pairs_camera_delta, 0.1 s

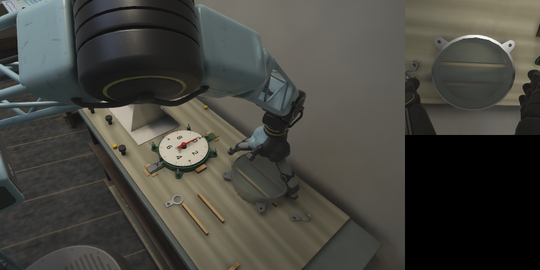R 192 116 831, -2 72 70, -61 -56 56, 152, tips 0 -118 157, 30 118 161, 0 117 161, -30 117 161. Camera 722, 1 -72 -69

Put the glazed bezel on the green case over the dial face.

position x=-2 y=+3 z=+5 thumb thumb_x=+0 thumb_y=+0 thumb_z=-1 index index_x=+0 index_y=+1 index_z=+0 middle middle_x=+0 middle_y=+1 middle_z=-1 ring ring_x=+0 ring_y=+1 ring_z=+0
